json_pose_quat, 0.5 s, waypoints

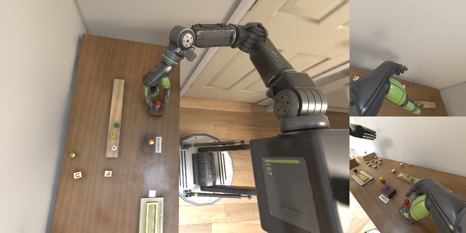R 405 -286 88, -18 67 -72, 97 26 0, 17, tips 15 25 124, 15 70 126, 7 44 66, -10 42 59, -22 40 53. L 591 108 259, -1 -95 -30, -97 -7 24, 96, tips 15 12 123, 21 -106 124, 4 -106 125, -13 -107 122, -28 -104 102. Camera 480 -100 662, -22 -22 -95, -98 5 21
{"right": {"position": [0.405, -0.286, 0.088], "rotation": [0.298, -0.564, -0.735, -0.230], "gripper": 0.017, "thumb": [0.015, 0.025, 0.124], "index": [0.015, 0.070, 0.126], "middle": [0.007, 0.044, 0.066], "ring": [-0.010, 0.042, 0.059], "little": [-0.022, 0.040, 0.053]}, "left": {"position": [0.591, 0.108, 0.259], "rotation": [0.469, 0.635, -0.496, 0.362], "gripper": 0.096, "thumb": [0.015, 0.012, 0.123], "index": [0.021, -0.106, 0.124], "middle": [0.004, -0.106, 0.125], "ring": [-0.013, -0.107, 0.122], "little": [-0.028, -0.104, 0.102]}}

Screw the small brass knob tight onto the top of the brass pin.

{"right": {"position": [0.427, -0.273, 0.113], "rotation": [0.296, -0.584, -0.722, -0.225], "gripper": 0.018, "thumb": [0.015, 0.023, 0.124], "middle": [0.007, 0.044, 0.074], "ring": [-0.010, 0.041, 0.064], "little": [-0.022, 0.040, 0.057]}, "left": {"rotation": [0.469, 0.634, -0.497, 0.362]}}
